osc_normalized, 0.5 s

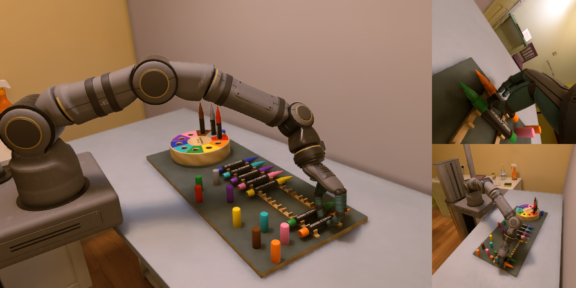R 534 -348 36, -18 -10 -98, 0 -99 10, 19, tips 12 24 104, 18 56 105, 4 54 105. Base. Camera 63 -745 474, 44 80 -40, 86 -51 -7

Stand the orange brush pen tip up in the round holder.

[0.000, 0.000, -0.007, 0.000, 0.000, 0.000, 1.00, 0.001, 0.012, 0.001, 0.000, -0.034, 0.001, 0.000, -0.022, -0.001, 0.000, 0.000, 0.000]
